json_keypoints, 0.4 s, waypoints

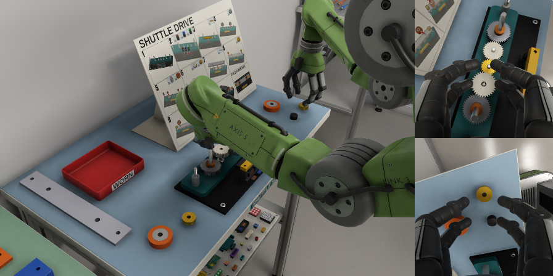R 384 -374 932, 0 0 -100, -97 26 0, 40, tips 18 -28 146, 18 28 147, -18 28 147, -18 -28 147. L 437 -22 952, 16 -59 -79, -97 -26 0, 14, tips 18 16 144, 18 -14 143, -18 -24 146, -18 25 146. Base. Camera 37 637 1530, 45 -67 -59, -82 -57 2
{"right": {"points": [384.0, -374.8, 1051.7, 413.2, -382.0, 931.7, 355.1, -366.6, 931.7], "thumb": [18.5, -28.1, 146.2], "index": [18.4, 28.0, 146.7], "middle": [-18.4, 28.0, 146.6], "ring": [-18.4, -28.4, 146.6]}, "left": {"points": [417.6, 48.3, 1046.9, 420.4, -26.6, 951.6, 453.2, -17.9, 951.7], "thumb": [18.5, 16.2, 143.6], "index": [18.4, -13.7, 143.2], "middle": [-18.4, -24.5, 146.2], "ring": [-18.4, 25.3, 146.2]}, "base": [0.0, 0.0, 0.000]}

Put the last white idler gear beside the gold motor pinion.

{"right": {"points": [383.6, -374.8, 1051.9, 412.7, -382.0, 931.9, 354.9, -366.6, 931.9], "thumb": [18.5, -28.0, 146.2], "index": [18.4, 27.8, 146.8], "middle": [-18.4, 28.1, 146.5], "ring": [-18.4, -27.7, 146.5]}, "left": {"points": [417.0, 48.3, 1029.6, 420.5, -26.1, 934.0, 453.0, -17.4, 934.3], "thumb": [18.5, 16.1, 143.5], "index": [18.4, -13.6, 143.2], "middle": [-18.4, -12.4, 142.2], "ring": [-18.4, 13.2, 142.1]}, "base": [0.1, 0.0, 0.000]}
